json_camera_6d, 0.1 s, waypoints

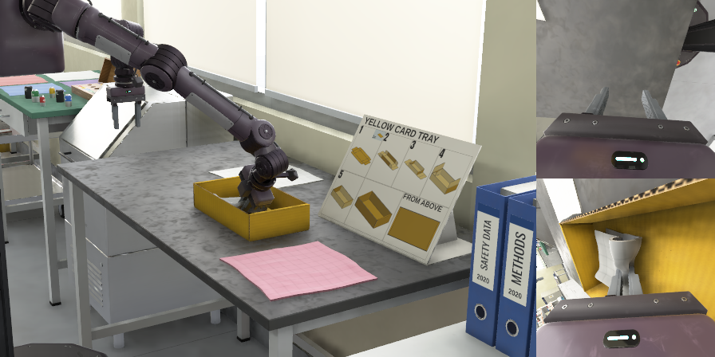R -65 71 2247, -35 52 77, 36 84 -40, 9. L -440 -170 2609, -1 96 28, -86 14 -49, 60. Base. Camera 1523, 0 -96 -28
{"right": {"position": [-0.065, 0.071, 2.247], "rotation": [0.863, -0.138, 0.487, 0.362, 0.840, -0.404], "gripper": 0.009}, "left": {"position": [-0.440, -0.170, 2.609], "rotation": [0.507, 0.245, -0.826, -0.862, 0.136, -0.488], "gripper": 0.060}, "base": [0.000, 0.000, 0.000]}

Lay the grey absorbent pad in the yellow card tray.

{"right": {"position": [-0.064, 0.072, 2.247], "rotation": [0.864, -0.132, 0.486, 0.361, 0.836, -0.414], "gripper": 0.005}, "left": {"position": [-0.440, -0.170, 2.610], "rotation": [0.507, 0.239, -0.828, -0.862, 0.149, -0.485], "gripper": 0.060}, "base": [0.000, 0.000, 0.000]}
